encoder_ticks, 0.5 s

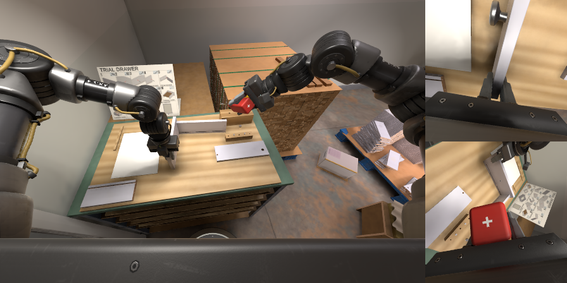R joints 92 40 -79 108 -57 8 0, 556 -90 1173, 19 67 -72, 21 69 70, 42. L joints 101 25 -120 115 -63 0 0, 459 191 975, -1 0 -100, 5 -100 0, 16. Torso joints 827. Base. Head 0 52. Camera 125 0 1515, 61 0 -79, 0 -100 0
3095,2499,1151,3274,1400,2141,2045,42,3199,2334,688,3353,1327,2044,2045,16,827,0,0,2048,2048,2640

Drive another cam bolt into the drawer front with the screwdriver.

3022,2506,1099,3312,1492,2129,1528,32,3199,2337,688,3355,1329,2043,2045,0,827,0,0,2048,2048,2640
